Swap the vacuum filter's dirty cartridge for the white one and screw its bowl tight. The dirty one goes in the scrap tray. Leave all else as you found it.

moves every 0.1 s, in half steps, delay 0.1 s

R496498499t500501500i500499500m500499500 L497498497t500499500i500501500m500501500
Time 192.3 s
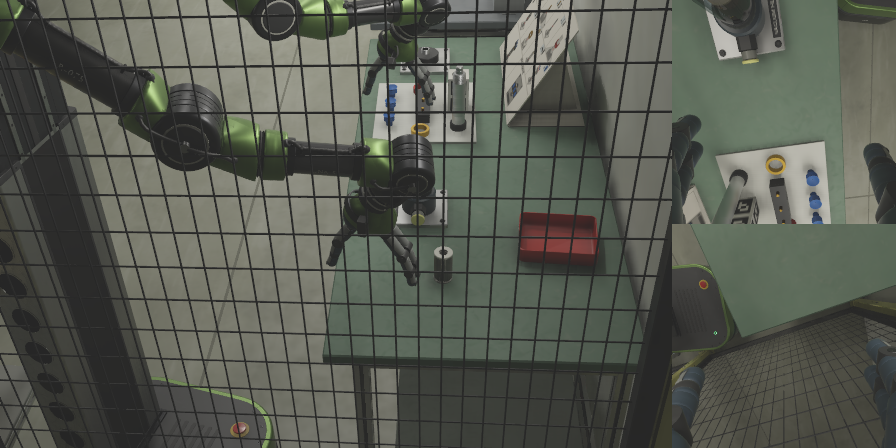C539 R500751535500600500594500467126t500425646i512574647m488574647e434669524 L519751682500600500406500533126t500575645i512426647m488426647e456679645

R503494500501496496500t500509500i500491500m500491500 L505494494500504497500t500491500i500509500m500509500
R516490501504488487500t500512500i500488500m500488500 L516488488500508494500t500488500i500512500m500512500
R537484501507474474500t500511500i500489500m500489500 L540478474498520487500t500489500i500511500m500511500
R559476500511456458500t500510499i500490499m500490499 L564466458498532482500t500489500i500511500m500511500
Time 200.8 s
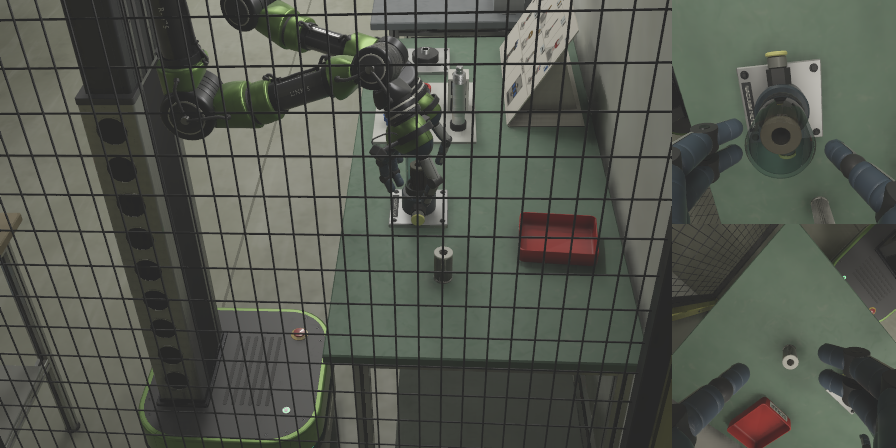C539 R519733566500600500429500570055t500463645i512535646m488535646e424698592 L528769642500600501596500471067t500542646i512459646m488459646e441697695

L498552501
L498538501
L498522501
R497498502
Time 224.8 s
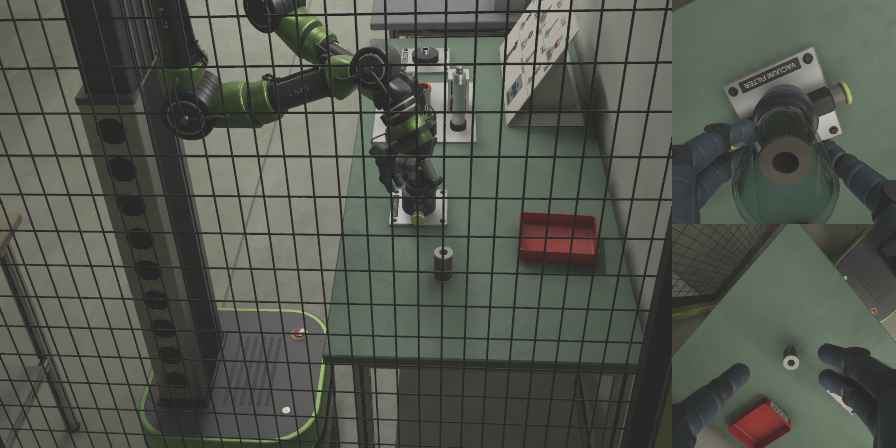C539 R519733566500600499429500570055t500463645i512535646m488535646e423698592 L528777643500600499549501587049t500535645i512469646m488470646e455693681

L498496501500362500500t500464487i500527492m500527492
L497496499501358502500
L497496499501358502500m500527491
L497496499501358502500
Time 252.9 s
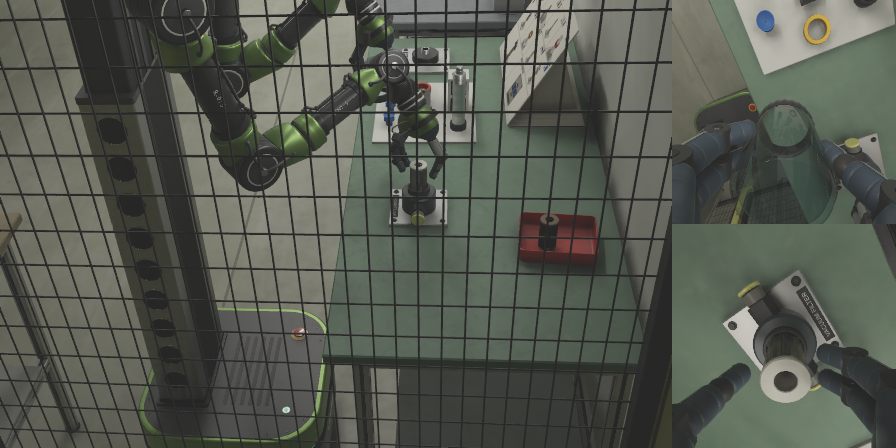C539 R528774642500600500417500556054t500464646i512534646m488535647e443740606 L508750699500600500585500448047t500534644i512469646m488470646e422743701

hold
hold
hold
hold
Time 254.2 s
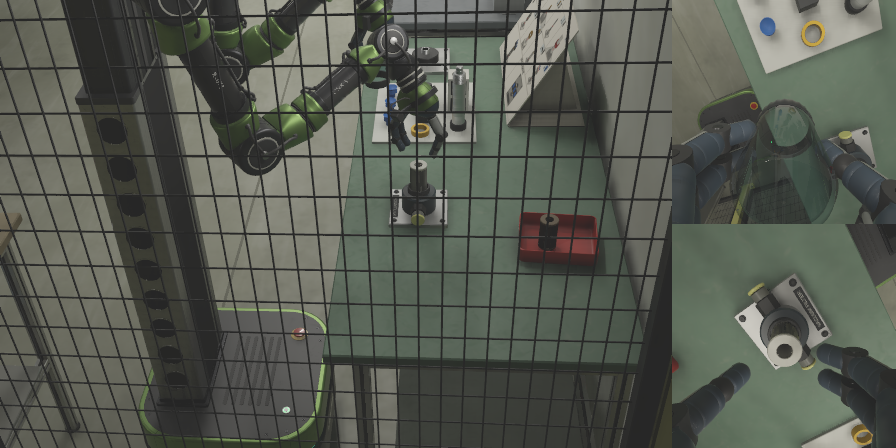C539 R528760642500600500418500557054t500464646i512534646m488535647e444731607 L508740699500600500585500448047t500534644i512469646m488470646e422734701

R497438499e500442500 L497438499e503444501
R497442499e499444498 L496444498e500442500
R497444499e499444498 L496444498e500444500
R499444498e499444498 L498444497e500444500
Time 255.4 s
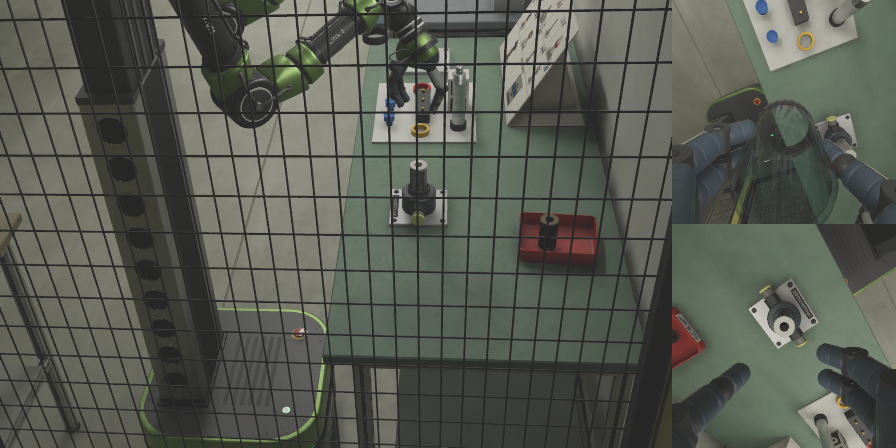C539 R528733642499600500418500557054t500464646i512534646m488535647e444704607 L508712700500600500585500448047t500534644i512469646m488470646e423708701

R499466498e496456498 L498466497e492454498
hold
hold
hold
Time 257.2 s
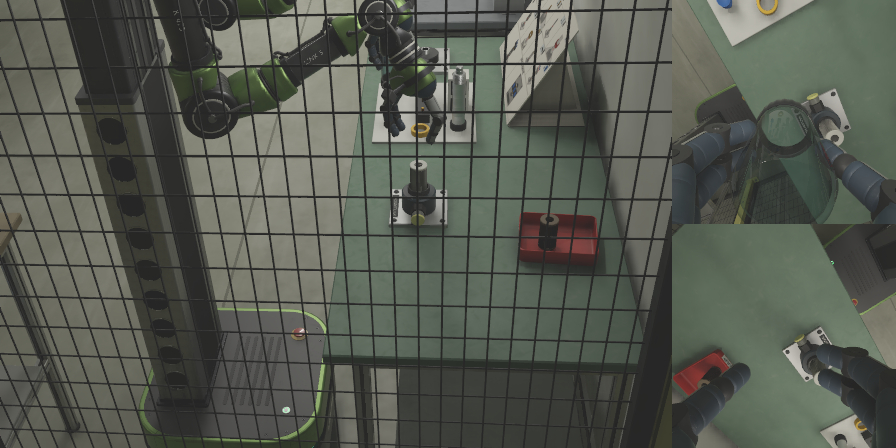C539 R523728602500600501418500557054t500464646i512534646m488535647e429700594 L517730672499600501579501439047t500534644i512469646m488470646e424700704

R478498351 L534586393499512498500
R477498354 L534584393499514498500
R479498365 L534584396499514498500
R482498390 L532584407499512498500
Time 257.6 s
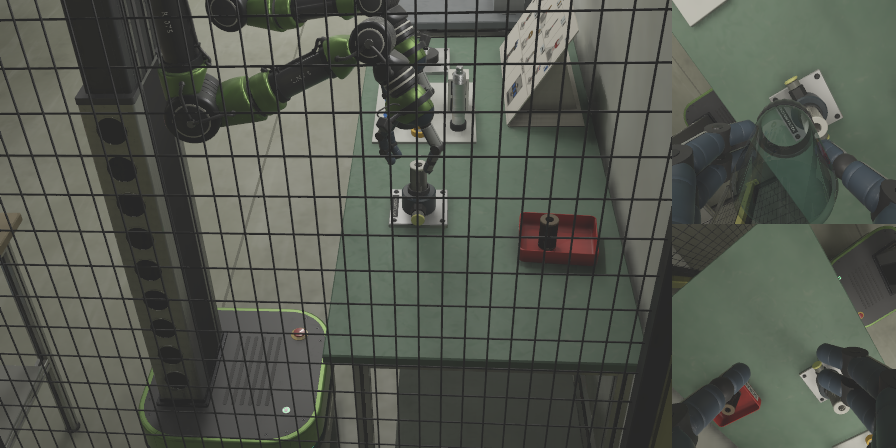C539 R520728578500600501418500557054t500464646i512535646m488535647e424700592 L523744655499600501575501433047t500534644i512469646m488470646e431700702

R486498418 L525584423497508499500
R492498452 L514578450497506499500
R494498477 L507572474
L502566492
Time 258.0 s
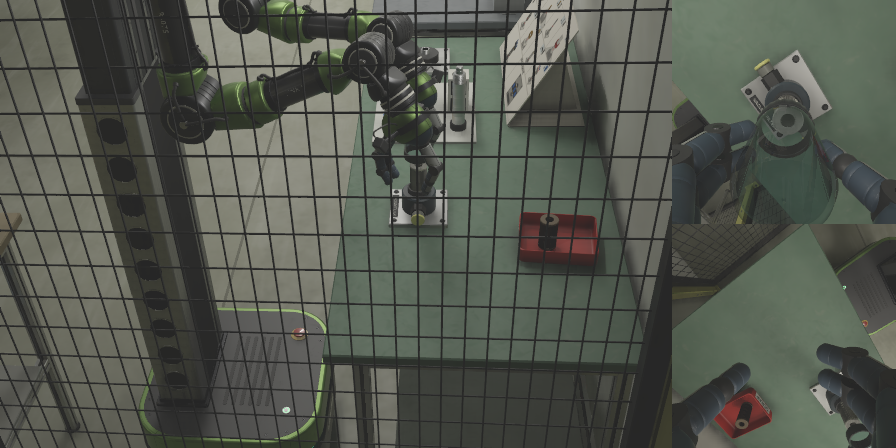C539 R518728565500600501418500557054t500464646i512535646m488535647e423700592 L527758643499600501571501430047t500534644i512469646m488470646e439700697

L499564498
R497498502500502500500 L498560501
L498556501
L498544501
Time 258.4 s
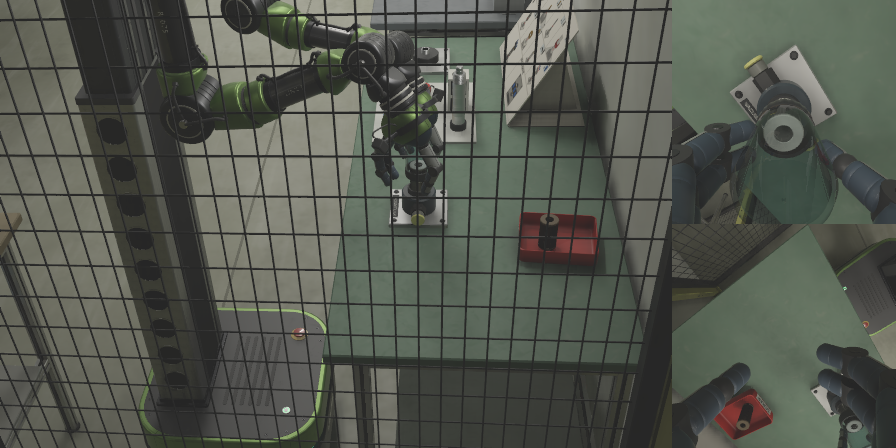C539 R518728565501600500418500558054t500464646i512535646m488535647e423700592 L527768642499600500571501429047t500534644i512469646m488470646e441700697

L498532501
hold
hold
hold
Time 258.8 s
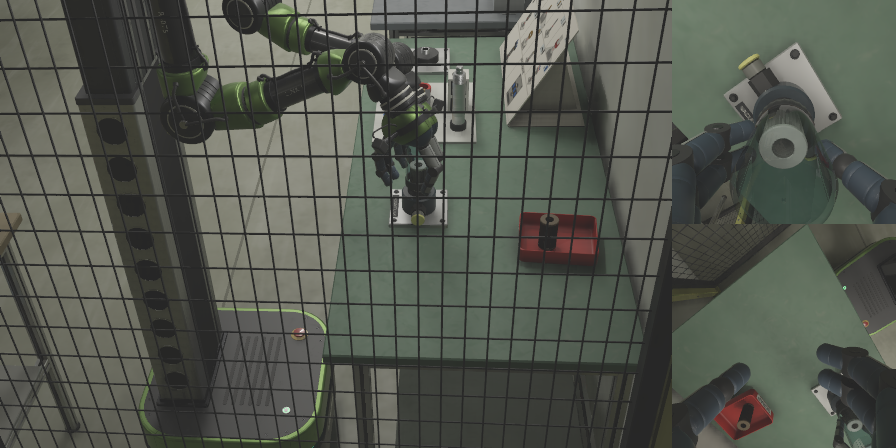C539 R518728565500600500418500558054t500464646i512535646m488535647e423700592 L528773642499600500571501429047t500534644i512469646m488470646e441699696

hold
hold
hold
R498500501 L499498503
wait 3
L498500501
L498502501
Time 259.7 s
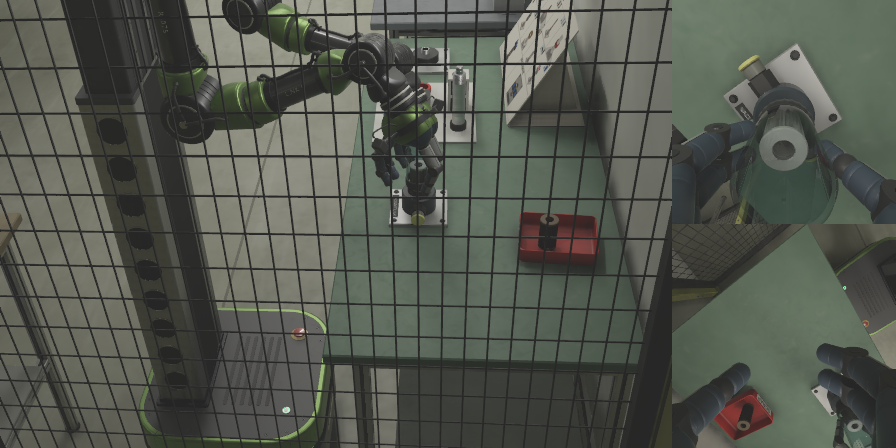C539 R518728565500600500418500558054t500464646i512535646m488535647e423700592 L528773643500600500571500429047t500534644i512469646m488470646e441699696

R498498501 L498504501
L498506501
L498510501
L498512501
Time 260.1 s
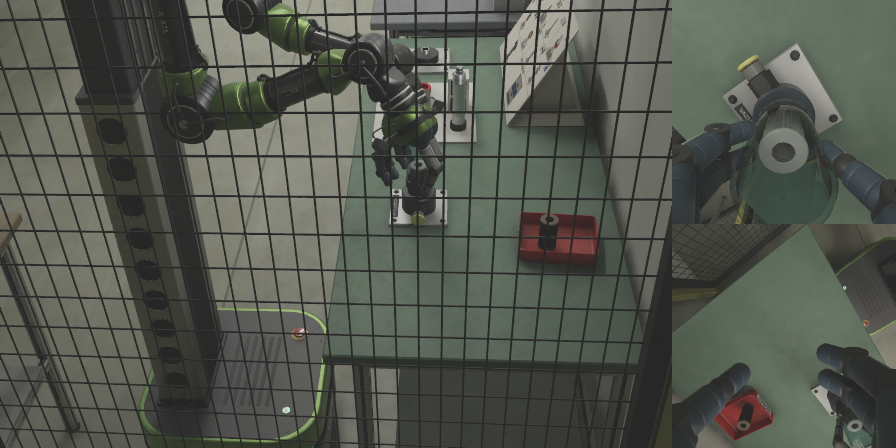C539 R518728565500600500418500558054t500464646i512535646m488535647e423700592 L528774643500600500571500429047t500534644i512469646m488470646e442699696

L498512501
L498510501499500498500
L498510501
L498510501
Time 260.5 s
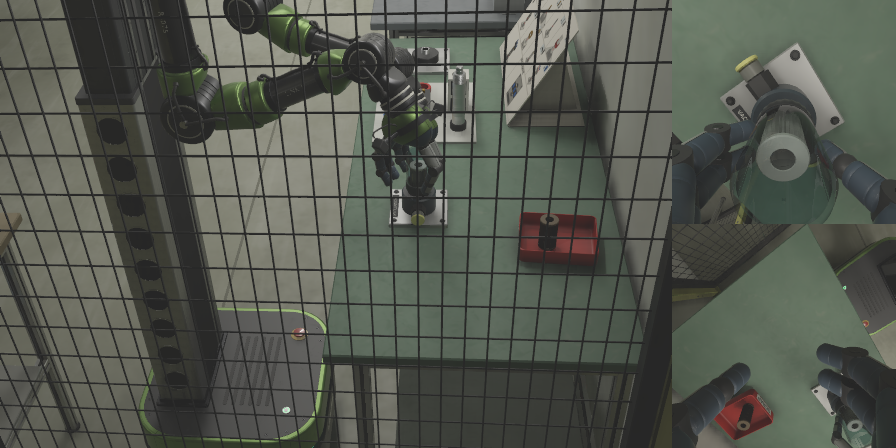C539 R518728565500600500418500558054t500464646i512535646m488535647e423700592 L528776643500600500571500429047t500534644i512469646m488470646e442699696

L498510501
L498498501t500467490
hold
hold
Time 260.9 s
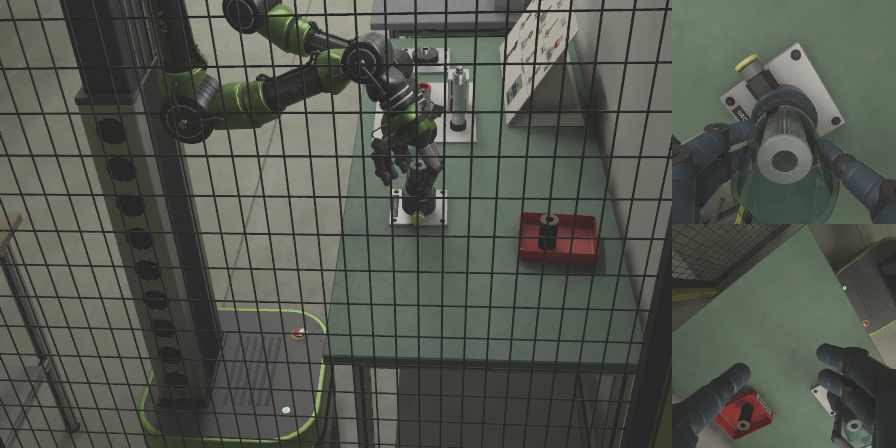C539 R518728565500600500418500558054t500464646i512535646m488535647e423700592 L527777643500600500571500429047t500534645i512469646m488470646e442699696

hold
hold
hold
L500500500500512500500
L500500500500526500500
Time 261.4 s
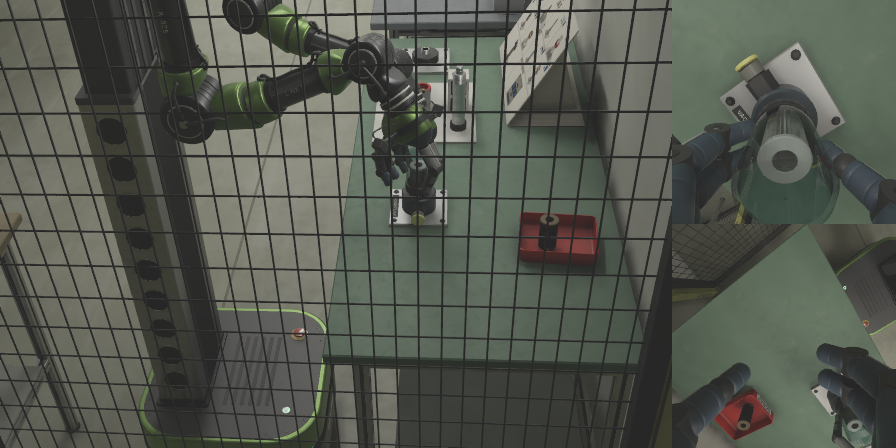C539 R518728565500600500418500558054t500464646i512534646m488535647e423700591 L527777643500600500571500429047t500534645i512469646m488470646e442699696

L500500500500550500500
L500502500500572500500
L500502500500600500500
L500502500498622501500
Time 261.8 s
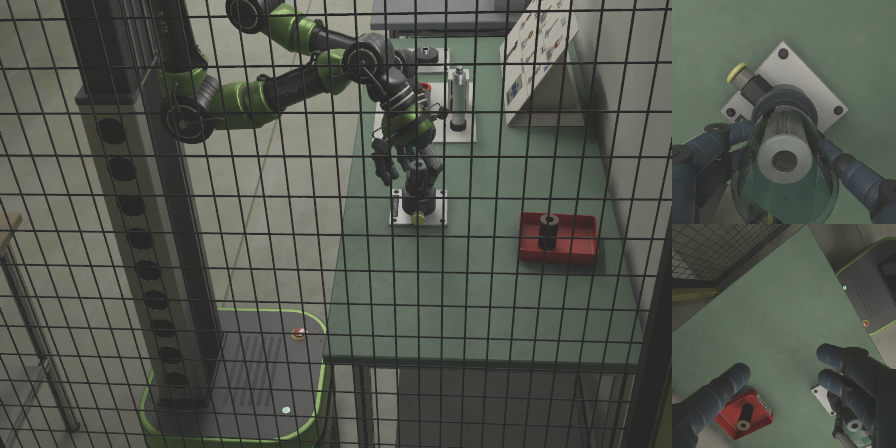C539 R518728565500600500418500558054t500464646i512535646m488535647e423700591 L528777643500600500549500413047t500534645i512469646m488470646e443699696

L500502500498638501500
L500502500498644501500
L500500500498646501500
L499500498498648501500
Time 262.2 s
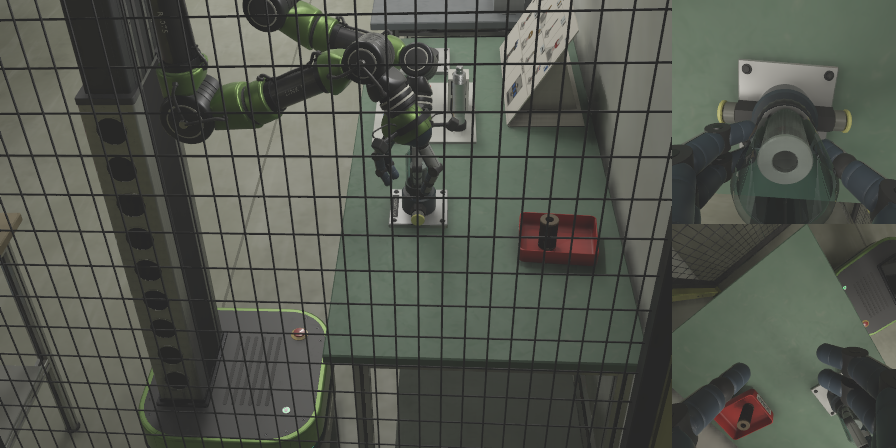C539 R518728565500600500418500558054t500464646i512535646m488535647e423700591 L528777643500600501479501402047t500534645i512469646m488470646e453697693

L499500498498648501500
L499500498498648501500
L499500498501646502500
L499500498501646502500
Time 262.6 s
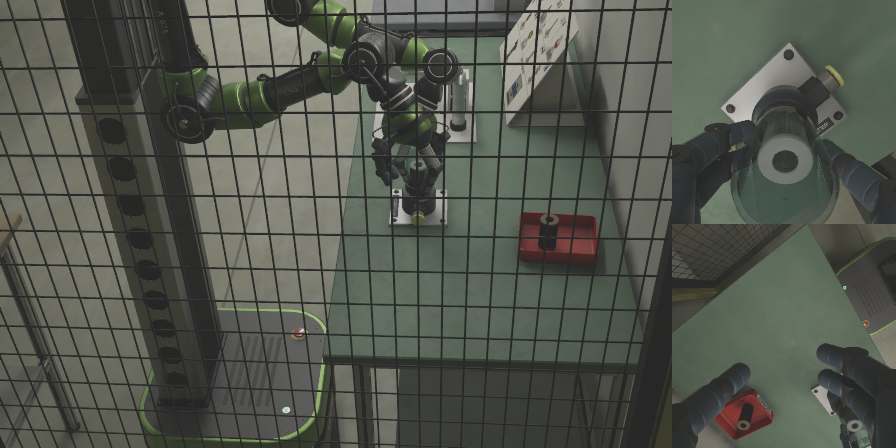C539 R518728565500600500418500558054t500464646i512535646m488535647e423700592 L528777643501600499415500447047t500534645i512470646m488471646e466692687

L498500497501646502500
L498500497501648502500
L496500498503648501500
L496500498503648501500
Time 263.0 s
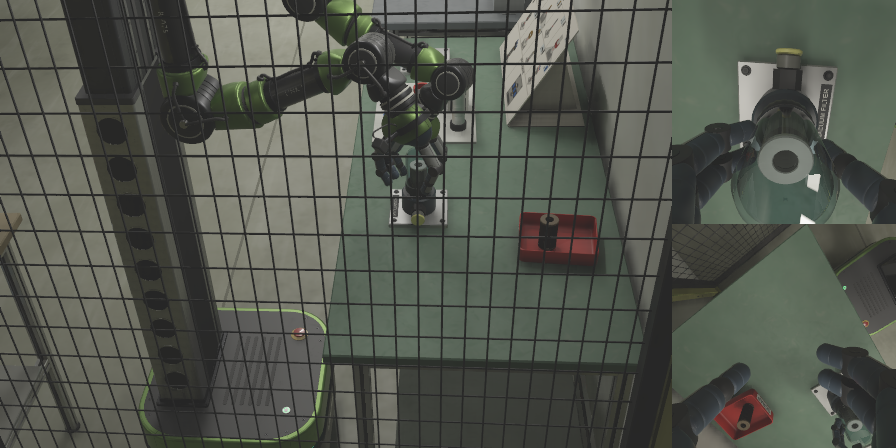C539 R518728565500600500418500558054t500464646i512535646m488535647e423700592 L528777643500600499403500523047t500534645i512470646m488471646e476686678

L496500498502648499500
L496500498502648499500
L496500498502648499500
L496500498502648499500
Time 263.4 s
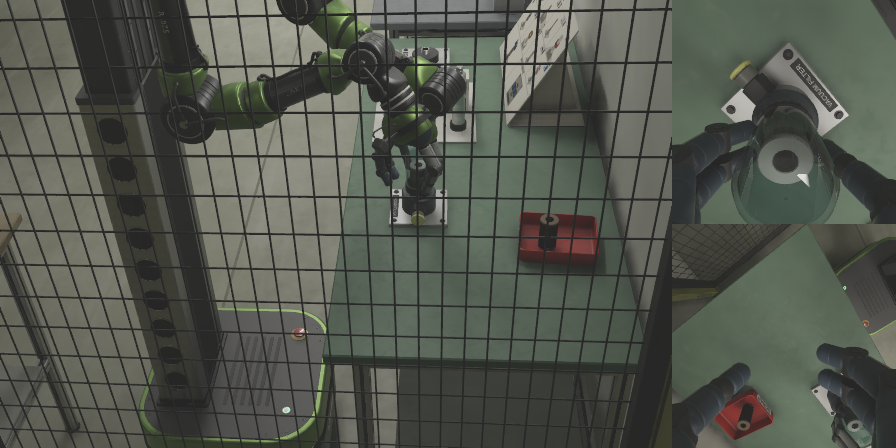C539 R518728565500600500418500558054t500464646i512535646m488535647e423700592 L528777643500600499448501586047t500534645i512470646m488471646e473685673

L497500499502648499500
L497500499501648497500
L497500499501648497500
L496500501501648497500
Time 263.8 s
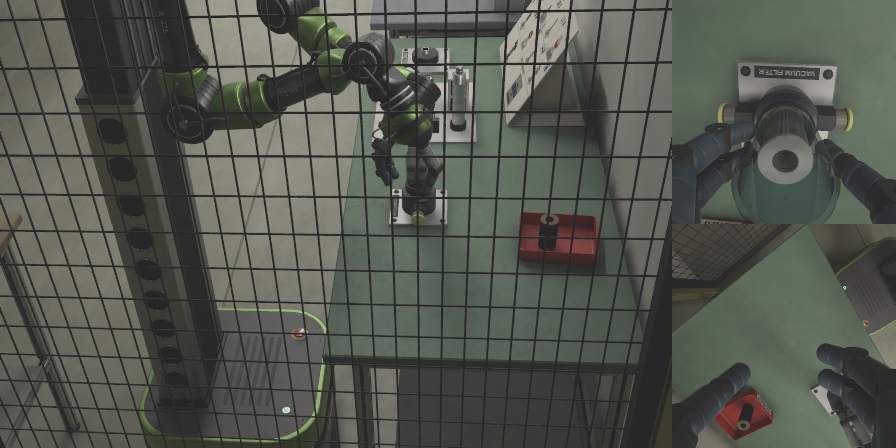C539 R518728565500600500418500558054t500464646i512535646m488535647e423700592 L528777642499600500525501597047t500534645i512470646m488471646e463691676

L497500499501648497500
L497500499499648498500
L497500499499648498500
L497500499499644498500
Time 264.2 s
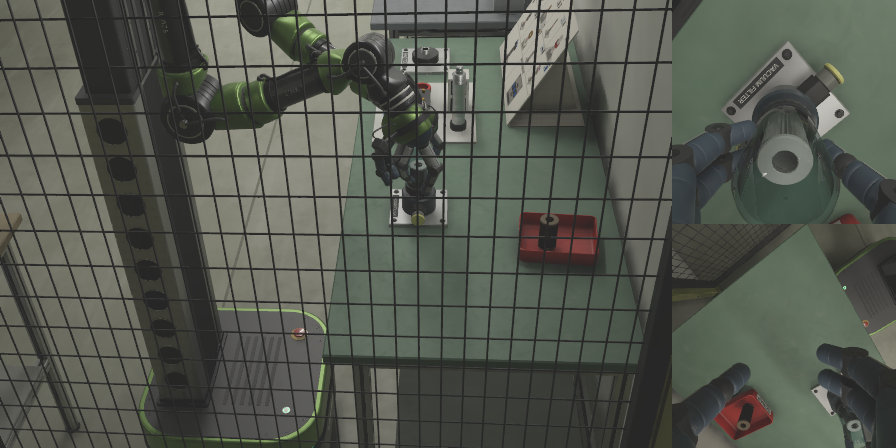C539 R518728565500600500418500558054t500464646i512535646m488535647e423700591 L528777642498600501587501550047t500534645i512470646m488471646e451697685

L497500499498632497500
L500500500498612497500
L500500500498576497500
Lt500466489
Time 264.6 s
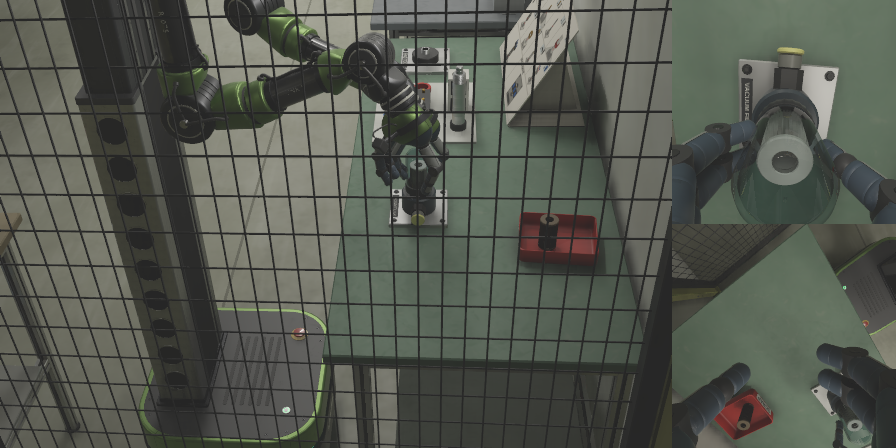C539 R518728565500600500418500558054t500464646i512535646m488535647e423700591 L527777643499600501598501483047t500534645i512470646m488471646e443699693

hold
hold
hold
hold
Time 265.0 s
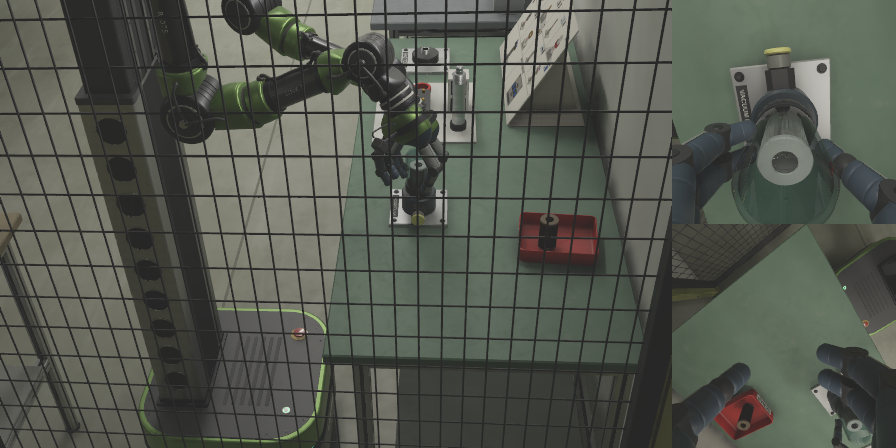C539 R518728565500600500418500558054t500464646i512535646m488535647e423700591 L527777643500600501596500471047t500534645i512470646m488471646e442699695

L498498501
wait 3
L500500500t500470491i500525492m500523493
L499500498t500487498i500511498m500510498
L499500498500498500500t500501500i500499500m500499500
L499500498500494500500t500502500i500498500m500498500
L499500498498470501500t500503500i500498500m500498500
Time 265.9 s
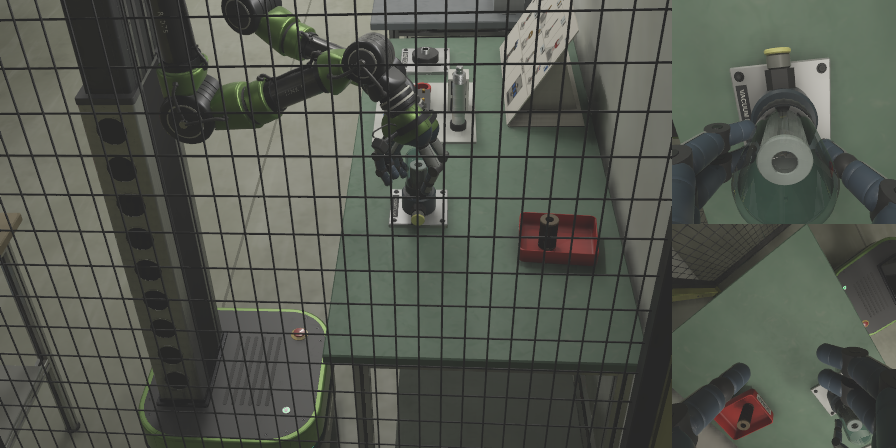C539 R518728565500600500418500558054t500464646i512535646m488535647e423700591 L527777643500600500596500471049t500535645i512468646m488469646e441699695

L499500498498440501500t500503500i500498500m500498500
L498500501500404500500i500498500
L498498501502380499500
L500498500502364499500
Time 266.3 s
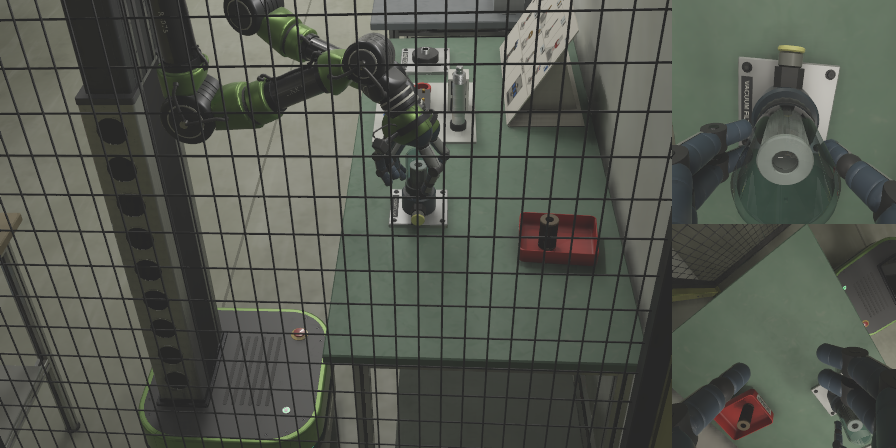C539 R518728565500600500418500558054t500464646i512535646m488535647e423700591 L527777642499600500600501497055t500538645i512466646m488467646e443699693

L502496499501356497500i500499500m500498500
L503496501502352499500i500499500
L501496502502352499500m500499500
L501496502503352501500
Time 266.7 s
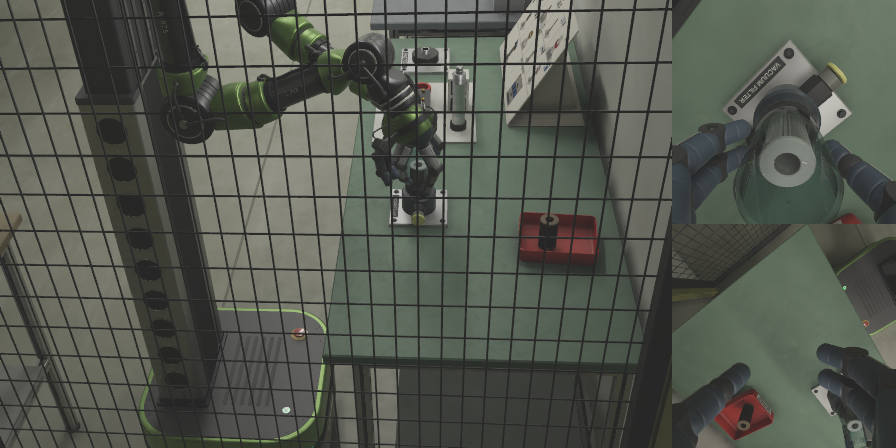C539 R518728565500600500418500558054t500464646i512534646m488535647e423700591 L527777642499600499575501566057t500539645i512465646m488466646e451696685

L498498501503354501500i500499500m500499500
L499496503503354501500t500498500m500498500
L499496503501354502500
L498496504501354502500
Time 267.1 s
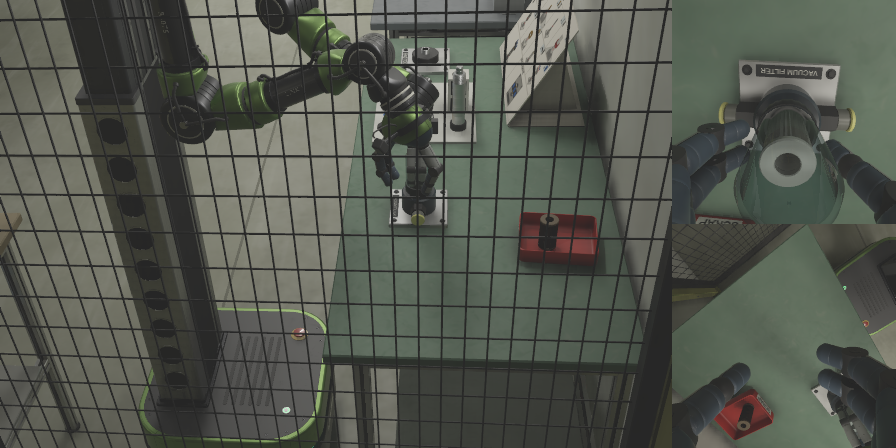C539 R518728565500600500418500558054t500464646i512535646m488535647e423700592 L528778642501600499504501600058t500539645i512464646m488465646e464690676

L498496504501354502500
L497496502501354504500
L497496502499354503500
L498496504499352503500
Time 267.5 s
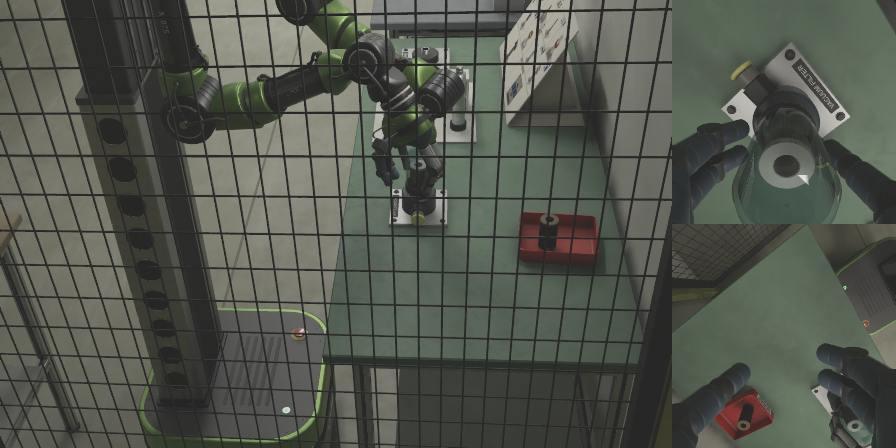C539 R518728565500600500418500558054t500464646i512535646m488535647e423700592 L528777642501600500432501573057t500538645i512464646m488464646e474685673

L498498504499352503500
L498498504499352503500
L498498504498354501500
L497496502498354501500
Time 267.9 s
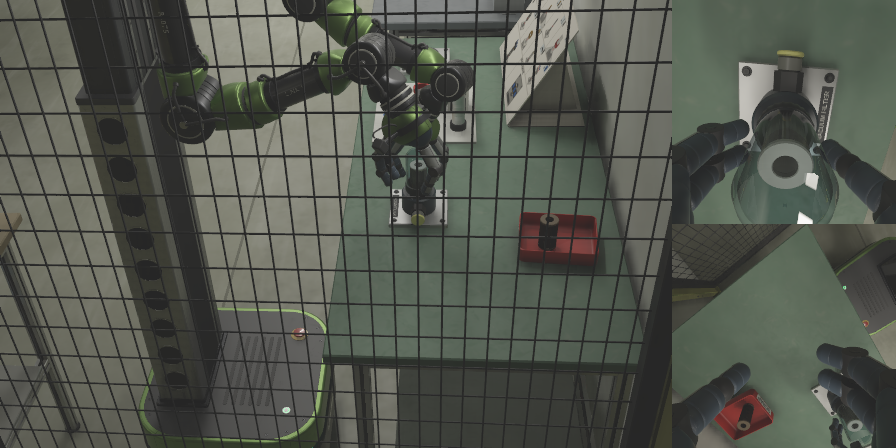C539 R518728565500600500418500558054t500464646i512535646m488535647e423700592 L528777642501600500400500501057t500538645i512464646m488464646e475686679

L497498502498356501500
L496498501498368501500t500501500i500499500
L496498501498388501500
L497498502497424499500
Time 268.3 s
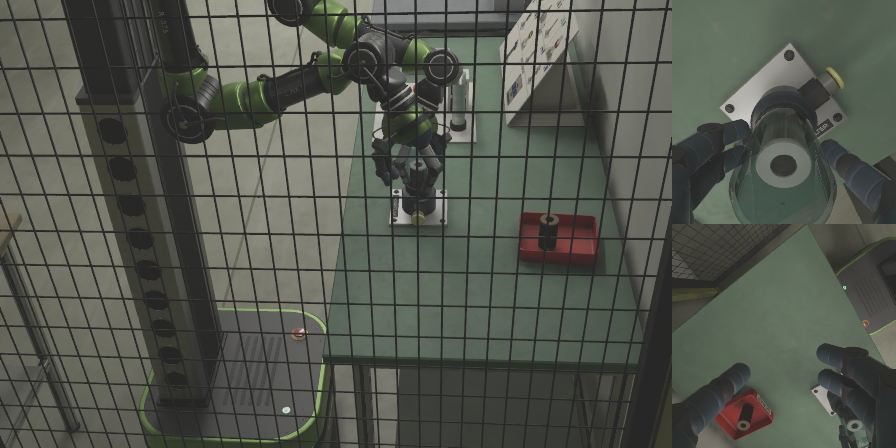C539 R518728565500600500418500558054t500464646i512534646m488535647e423700592 L528777642500600501428500431057t500538645i512464646m488464646e466692687

hold
L498498501
hold
hold
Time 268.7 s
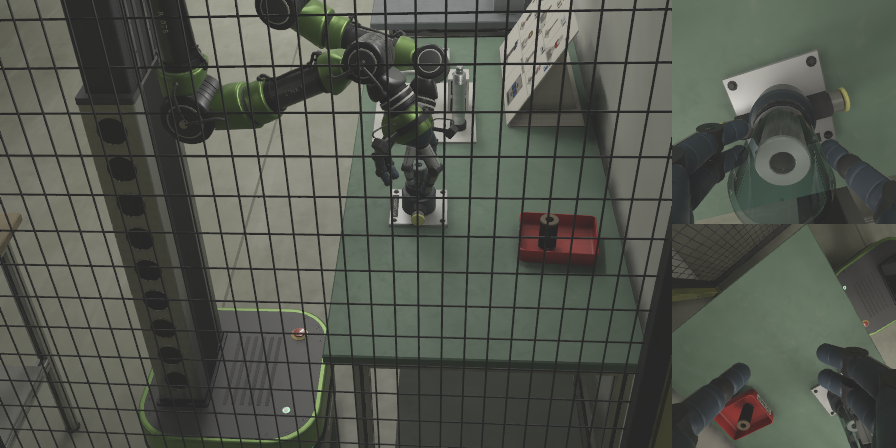C539 R518728565500600500418500558054t500464646i512535646m488535647e423700592 L528777642500600500454500411058t500538645i512463646m488464646e460695690

hold
Lt500496500i500504500m500504500
Lt500495500
L498500501500502500500i500505500m500505500
L498500501500508500500t500495500i500504500m500500501
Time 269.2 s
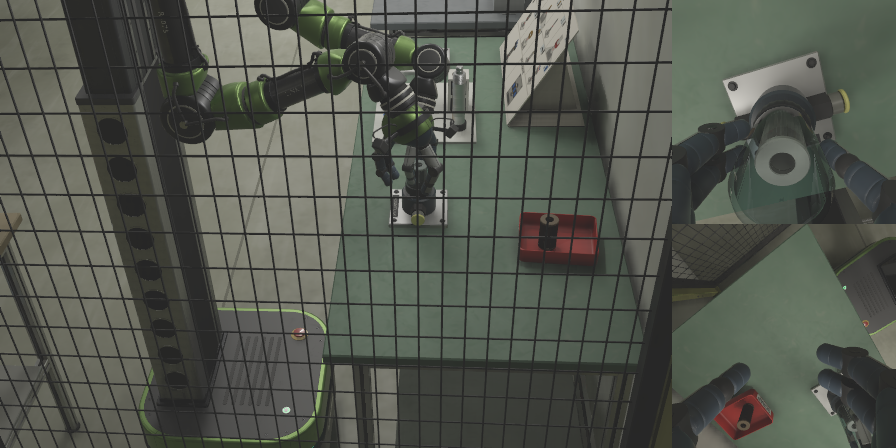C539 R518728565500600500418500558054t500464646i512535646m488535647e423700592 L528777642500600500455500411053t500536645i512466646m488466646e459695690

L498500501500530500500t500494499i500504500m500504500
L498500501502560499500t500480495i500514497m500515497
L498500501502596499500t500468489i500524494m500525493
L498500501500622500500t500465486i500527492m500527492
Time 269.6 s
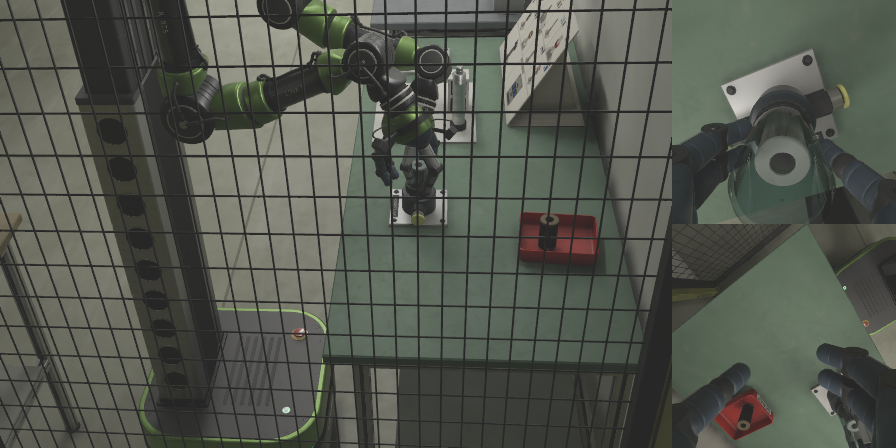C539 R518728565500600500418500558054t500464646i512535646m488535647e423700592 L528777642500600500443500418050t500534645i512467646m488467646e462694689

L498498501501636502500t500465486i500528492m500528492
L500498500501642502500
L500498500501646502500
L500498500501648502500
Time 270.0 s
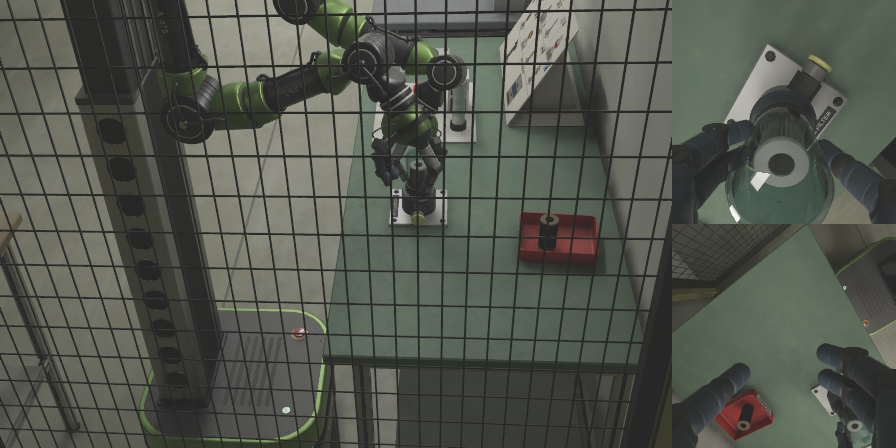C539 R518728565500600500418500558054t500464646i512535646m488535647e423700591 L527777642501600500404501472047t500532644i512468646m488468646e472689682

L500498500501648502500
L502498499501648502500
L502498499501648502500
L501498497501648502500
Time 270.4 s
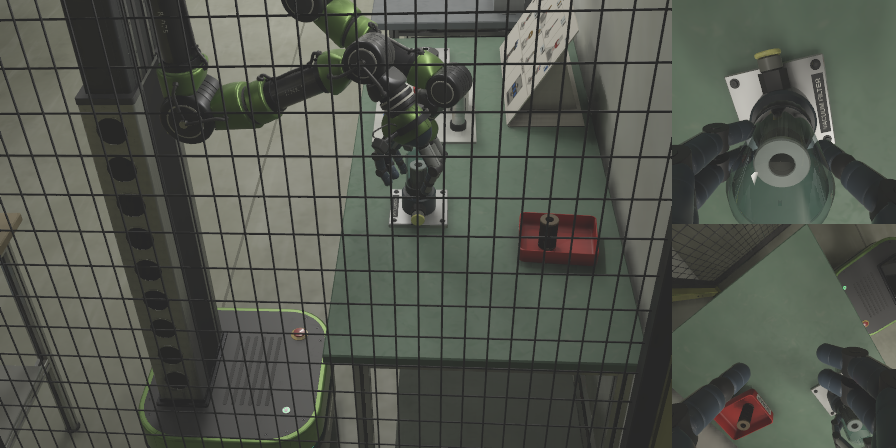C539 R518728565500600500418500558054t500464646i512535646m488535647e423700592 L527777643501600499413501549047t500533644i512468646m488468646e475685675

L501498497502648499500
L501498497502648499500
L499498496502648499500
L499498496502648499500
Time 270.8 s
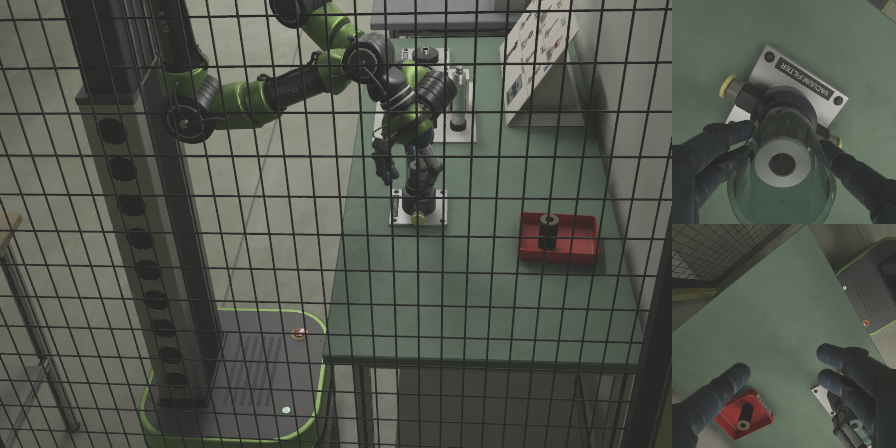C539 R518728565500600500418500558054t500464646i512535646m488535647e423700592 L527777643499600499475501597047t500533644i512469646m488469646e468688674

L498498497501648497500
L498498497501648497500
L498498497501650497500
L498498497501650497500
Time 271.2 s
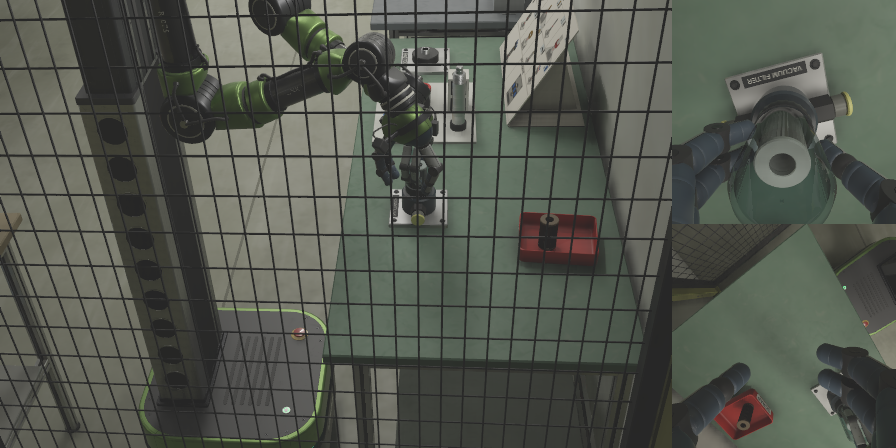C539 R518728565500600500418500558054t500464646i512534646m488535647e423700592 L528778643499600499551501586047t500533644i512469646m488469646e456694681

L498498497498650497500
L496498498498646497500
L496498498498632497500
L496498498498612497500
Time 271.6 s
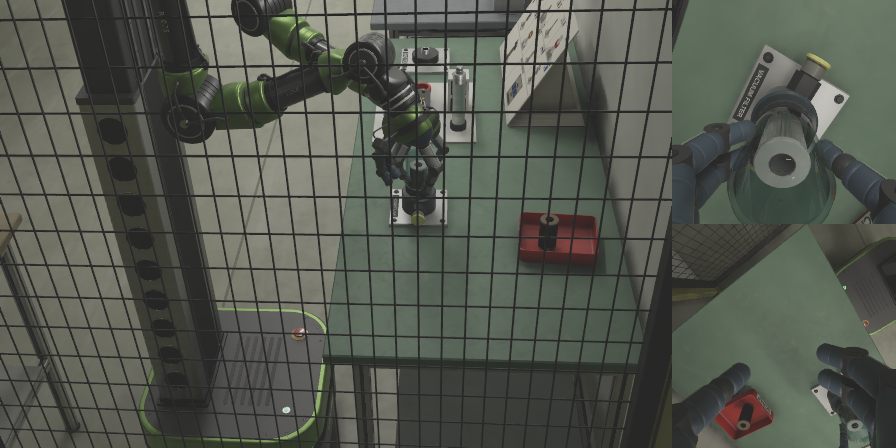C539 R518728565500600500418500558054t500464646i512535646m488535647e423700592 L528778643498600501598502522047t500533644i512469646m488469646e446698690

L496496498498576497500
hold
hold
hold
